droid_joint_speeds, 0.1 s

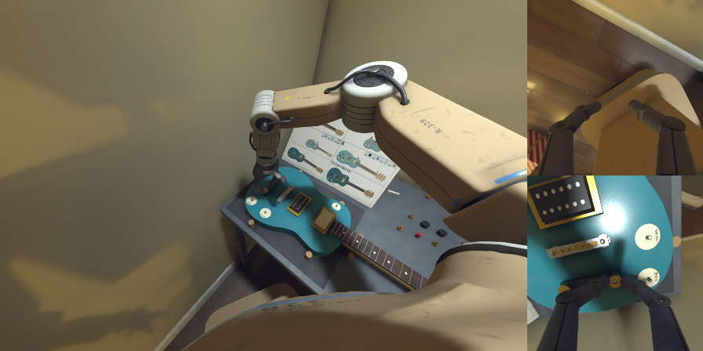R joints 96 11 -112 73 -71 9 49, 451 -166 834, 1 0 -100, -25 97 -1, 14, tips 0 -15 146, 0 15 146. L joints 16 28 -120 52 1 -21 -96, 50 331 430, 0 0 -100, 84 -54 0, 40, tips 0 28 146, 0 -28 147. Torso joints 477. Base. Head -20 49. Camera 96 -26 1344, 62 -23 -75, -34 -94 0

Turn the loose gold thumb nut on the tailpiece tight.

[0.05, -0.04, 0.00, -0.02, -0.06, 0.04, 2.06, 1.00, 0.000, 0.000, 0.000, 0.000, 0.000, 0.000, 0.05, 0.08, -0.01, 0.17, 0.00, -0.09, -0.01, 0.68, 0.000, 0.000, 0.000, 0.000, 0.000, 0.000, -0.017, 0.000, 0.000, 0.00, 0.00, 0.00]
